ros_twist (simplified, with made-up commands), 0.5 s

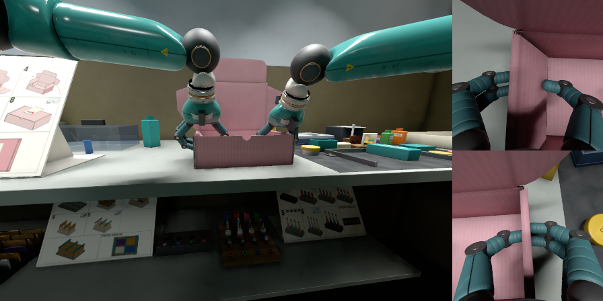R 654 -149 33, 62 7 -78, 12 -99 0, 4, tips 0 -12 128, 12 10 130, -12 10 130. L 614 68 35, 52 9 -85, 14 -99 -2, 42, tips 0 31 130, 12 -29 130, -12 -28 130. Base. Head 0 12. Camera 182 0 113, 98 0 -20, 0 -100 0

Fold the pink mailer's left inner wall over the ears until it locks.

right_twist: {linear: {x: 0.000, y: 0.000, z: 0.000}, angular: {x: 0.00, y: 0.00, z: 0.00}}
right_gripper: {position: 0.000}
right_thumb: {thumb_x: 0.000, thumb_y: 0.000, thumb_z: 0.000}
right_index: {index_x: 0.000, index_y: 0.000, index_z: 0.000}
right_middle: {middle_x: 0.000, middle_y: 0.000, middle_z: 0.000}
left_twist: {linear: {x: 0.002, y: 0.023, z: -0.010}, angular: {x: 0.11, y: -0.07, z: -0.01}}
left_gripper: {position: 0.034}
left_thumb: {thumb_x: 0.000, thumb_y: -0.005, thumb_z: -0.001}
left_index: {index_x: 0.000, index_y: 0.005, index_z: 0.000}
left_middle: {middle_x: 0.000, middle_y: 0.005, middle_z: 0.000}
cmd_vel: {linear: {x: 0.000, y: 0.000}, angular: {z: 0.000}}
head: {pan: 0.00, tilt: 0.00}
